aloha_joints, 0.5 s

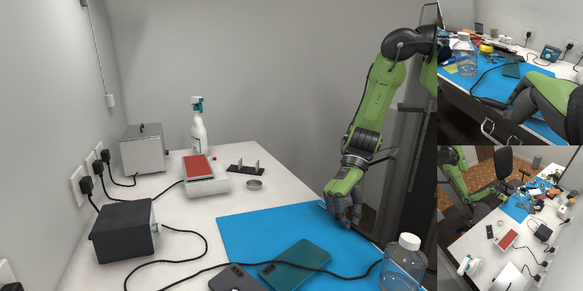R joints 1 12 114 -72 47, 515 -220 14, 25 25 -93, 81 -58 6, 6, tips 15 28 124, 17 54 124, 6 44 69, -10 41 62. Torso joints 642. Camera 1092 -201 411, -78 -53 -33, -55 84 -6
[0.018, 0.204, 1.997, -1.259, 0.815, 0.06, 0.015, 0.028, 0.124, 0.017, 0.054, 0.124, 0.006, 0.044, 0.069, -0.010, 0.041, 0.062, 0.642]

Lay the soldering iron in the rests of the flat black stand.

[-0.070, 0.329, 2.149, -1.111, 0.862, 0.00, 0.017, 0.048, 0.118, 0.019, 0.038, 0.118, 0.006, 0.044, 0.067, -0.010, 0.042, 0.059, 0.642]
